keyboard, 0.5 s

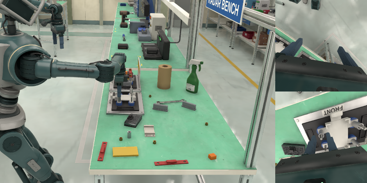R -82 678 1565, 0 100 0, -1 0 100, 31. L -464 457 1776, 0 100 0, -54 0 84, 110. Base. Camera 1619, 1 39 92, 100 -3 0

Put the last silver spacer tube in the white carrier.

R> d13 r29 s58
